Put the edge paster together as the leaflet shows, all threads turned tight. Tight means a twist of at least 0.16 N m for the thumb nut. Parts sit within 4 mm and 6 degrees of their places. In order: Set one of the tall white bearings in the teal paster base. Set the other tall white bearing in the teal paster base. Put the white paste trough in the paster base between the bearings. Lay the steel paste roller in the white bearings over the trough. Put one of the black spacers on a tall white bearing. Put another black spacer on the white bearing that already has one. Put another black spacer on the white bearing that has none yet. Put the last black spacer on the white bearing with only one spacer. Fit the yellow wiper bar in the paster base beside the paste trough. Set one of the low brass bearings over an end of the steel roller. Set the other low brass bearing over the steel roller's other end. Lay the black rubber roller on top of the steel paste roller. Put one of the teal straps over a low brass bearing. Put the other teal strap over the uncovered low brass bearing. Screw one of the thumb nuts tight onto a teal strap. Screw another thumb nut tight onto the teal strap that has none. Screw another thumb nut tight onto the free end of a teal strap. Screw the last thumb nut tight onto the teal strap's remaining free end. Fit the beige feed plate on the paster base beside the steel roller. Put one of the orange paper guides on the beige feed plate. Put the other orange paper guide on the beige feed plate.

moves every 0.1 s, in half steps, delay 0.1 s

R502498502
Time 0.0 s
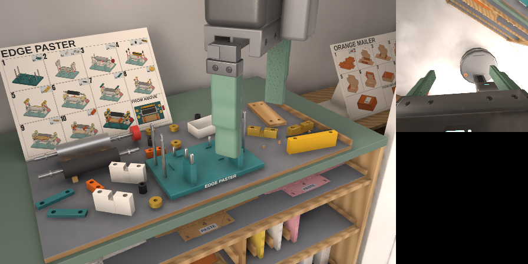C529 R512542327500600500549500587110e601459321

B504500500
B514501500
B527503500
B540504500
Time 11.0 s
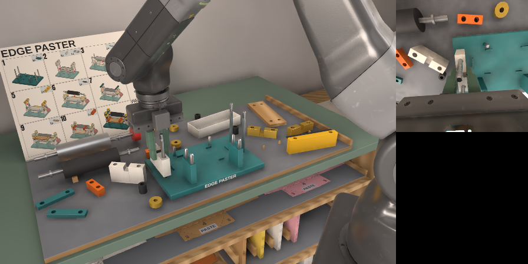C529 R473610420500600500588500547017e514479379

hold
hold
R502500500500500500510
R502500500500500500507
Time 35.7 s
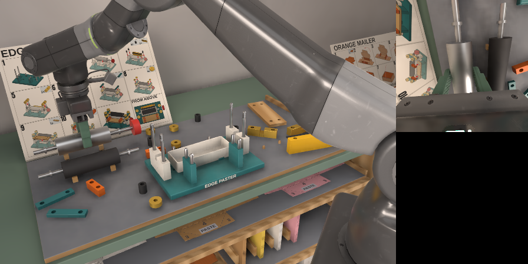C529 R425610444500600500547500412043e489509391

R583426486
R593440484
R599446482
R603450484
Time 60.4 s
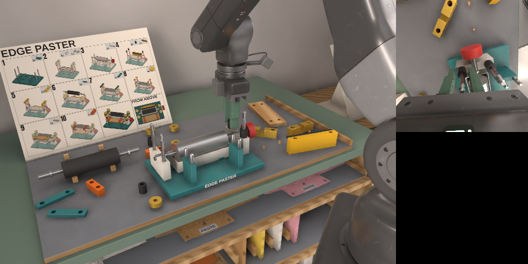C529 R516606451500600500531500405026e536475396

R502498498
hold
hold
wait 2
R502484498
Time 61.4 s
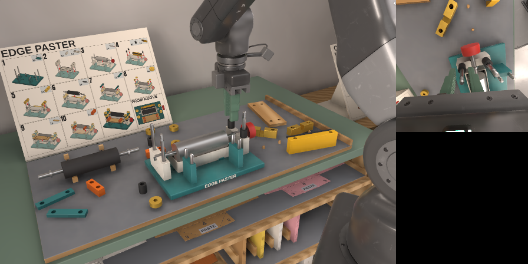C529 R516599451500600501530500405024e539472392

R472440502500500500503
R448474505
R426504508498500500506
R410532510
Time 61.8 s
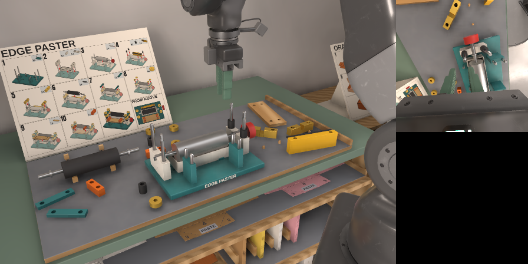C529 R510587452500600501530501405024e540469387

R404548511500500500500
R402554509
R402554509
R404552511
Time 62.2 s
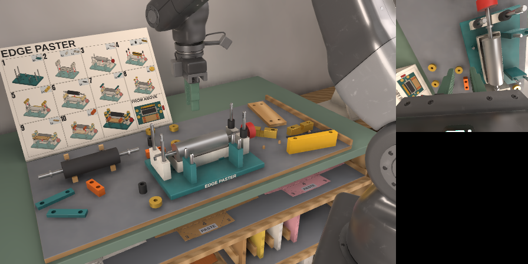C529 R493594454501600500530500405030e526478393

R408550510
R418546508
R434538506
R456528506
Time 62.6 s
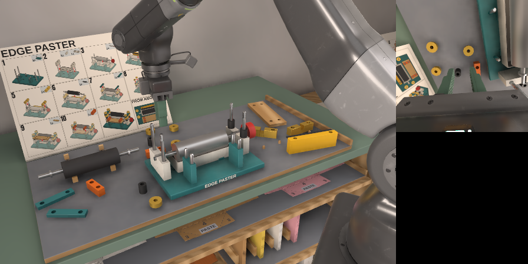C529 R470607456501600500530500405030e512490398

R476518501
hold
R500500498
hold
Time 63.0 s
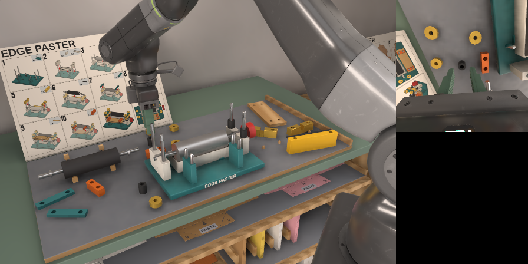C529 R463612457500600500530500405030e507495400

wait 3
R502498500
hold
R502500500
hold
hold
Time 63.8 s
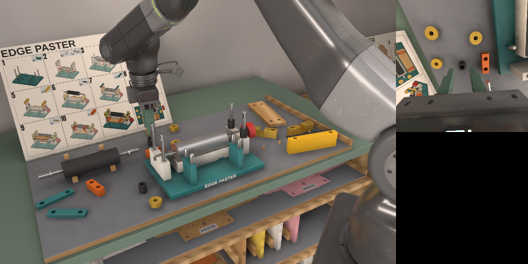C529 R463612458500600500530500405030e507495400

R502508498
R502520498
R502534498
R502540498
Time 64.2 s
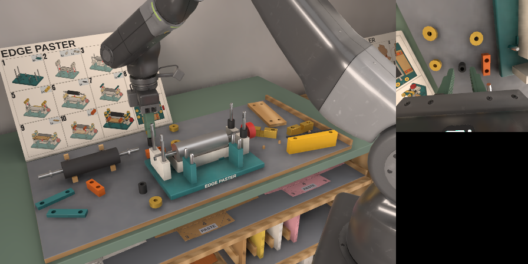C529 R463615457500600500530500405030e507496401

R502532498
R502518498
hold
hold
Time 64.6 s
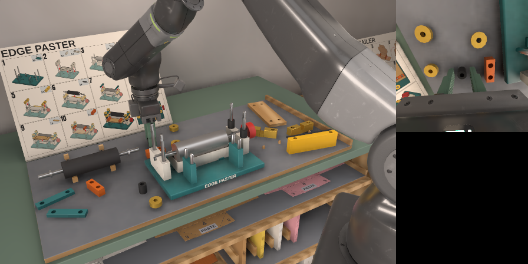C529 R463621457500600500530500405030e505500402

R500498500500500500469
hold
hold
R502500498
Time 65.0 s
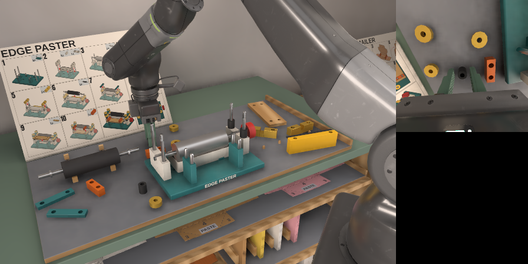C529 R463621458500600500530500405023e504500402

hold
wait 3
R502484498
R503462495
R504432483
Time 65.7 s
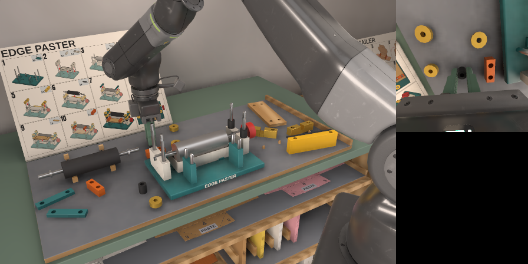C529 R463620457500600500530500405016e505499402

R509410465
R511400446
R516404433
R517410420
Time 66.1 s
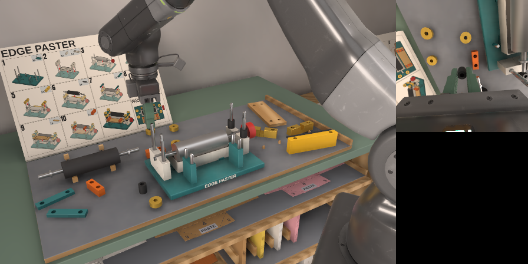C529 R465606453500600500530500405016e511487394

R518418416
R517434420
R516450431
R512470450
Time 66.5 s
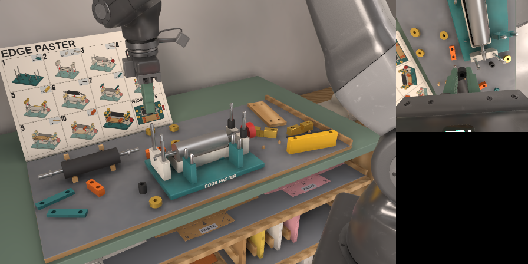C529 R468587436500600500530500405016e522474380

R508484470
R505494485
hold
hold
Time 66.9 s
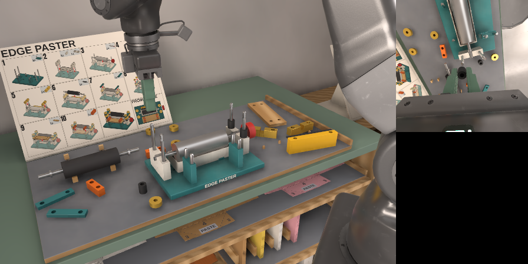C529 R470582427500600500530500405016e526470374

hold
R502514500
R500526498
R500528498
